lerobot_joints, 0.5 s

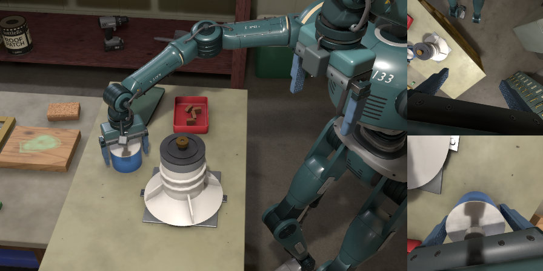R joints 86 31 -104 43 -80 77 -71, 614 -333 31, 0 1 -100, 99 -13 0, 104. L joints 152 9 -147 43 156 -115 17, 463 198 532, 0 0 -100, 0 100 0, 110. Torso joints 405. Base. Camera 924 592 1002, -38 -62 -68, -86 51 1
{"right_j1.pos": 85.9, "right_j2.pos": 31.3, "right_j3.pos": -103.8, "right_j4.pos": 43.2, "right_j5.pos": -80.1, "right_j6.pos": 76.7, "right_j7.pos": -71.4, "right_grip.pos": 94, "left_j1.pos": 152.4, "left_j2.pos": 8.8, "left_j3.pos": -146.5, "left_j4.pos": 42.9, "left_j5.pos": 155.9, "left_j6.pos": -115.3, "left_j7.pos": 16.7, "left_grip.pos": 100, "t1.pos": 404.9, "forward.pos": 0.0, "left.pos": 0.0, "turn_left.pos": 0.0}

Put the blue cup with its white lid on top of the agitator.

{"right_j1.pos": 86.2, "right_j2.pos": 31.4, "right_j3.pos": -103.8, "right_j4.pos": 43.5, "right_j5.pos": -80.1, "right_j6.pos": 76.9, "right_j7.pos": -71.2, "right_grip.pos": 70, "left_j1.pos": 152.4, "left_j2.pos": 8.9, "left_j3.pos": -146.5, "left_j4.pos": 43.0, "left_j5.pos": 155.9, "left_j6.pos": -115.2, "left_j7.pos": 16.8, "left_grip.pos": 100, "t1.pos": 405.0, "forward.pos": -0.1, "left.pos": -0.1, "turn_left.pos": 0.0}
